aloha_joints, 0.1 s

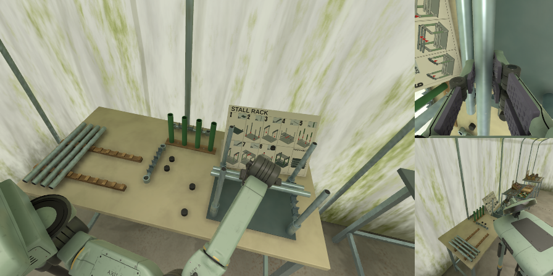R joints 75 94 -65 81 -80 88 70, 780 -272 139, 41 24 -88, -76 -44 -47, 21. Torso joints 569. Base. Camera 313 -408 781, 57 44 -70, 67 -74 9
[1.306, 1.633, -1.142, 1.422, -1.389, 1.543, 1.213, 0.17, 0.569, 0.000, 0.000, 0.000]

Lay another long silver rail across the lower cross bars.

[1.309, 1.627, -1.146, 1.427, -1.394, 1.537, 1.211, 0.00, 0.569, 0.000, 0.000, 0.000]
